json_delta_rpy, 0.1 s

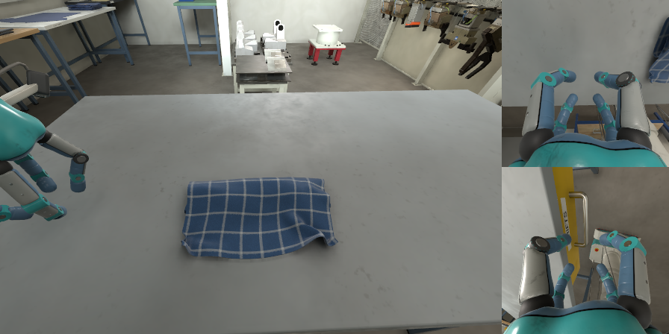R 184 -475 915, 24 3 -97, -77 62 -17, 58, tips 0 -35 124, 36 0 123, 0 36 123, -35 0 124. L 276 273 969, -1 0 -100, 78 -62 -1, 40, tips 0 27 123, 27 0 123, 0 -27 123, -26 0 123. Base. Head 6 45. Camera 157 8 1169, 70 7 -71, 10 -99 0

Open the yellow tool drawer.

{"right": {"position": {"x": -0.2, "y": -0.1, "z": -3.5}, "rotation": {"roll": 0.4, "pitch": -0.9, "yaw": 0.3}}}
